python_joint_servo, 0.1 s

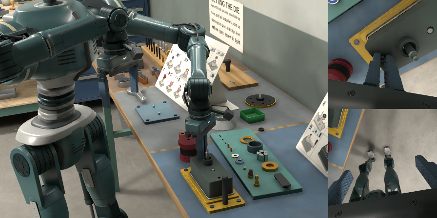R joints 106 41 -87 113 -74 97 -107, 392 -139 326, 0 0 -100, 0 -100 0, 110. L joints 79 18 -97 76 -98 77 63, 513 67 85, 0 0 -100, 7 -100 0, 9. Torso joints 507. Base. Camera 1243 -1143 832, -53 75 -39, 83 56 -6
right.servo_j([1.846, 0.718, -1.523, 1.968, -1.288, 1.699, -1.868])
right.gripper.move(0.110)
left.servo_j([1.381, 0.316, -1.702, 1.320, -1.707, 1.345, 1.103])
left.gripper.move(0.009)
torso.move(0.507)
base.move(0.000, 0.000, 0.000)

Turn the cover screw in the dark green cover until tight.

left.servo_j([1.389, 0.317, -1.714, 1.322, -1.697, 1.335, 0.655])
left.gripper.move(0.000)
